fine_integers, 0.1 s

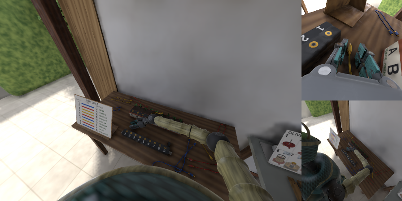R 582 416 31, -25 81 -53, 95 30 0, 32. Base. Head 23 42. Camera 127 32 858, 69 29 -66, 39 -92 0
58217,41598,3098,-13118,-17911,-7349,3234,0,0,0,3994,7273

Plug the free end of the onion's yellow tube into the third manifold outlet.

57965,41963,3183,-12945,-18002,-7253,3240,20,0,2,3989,7273
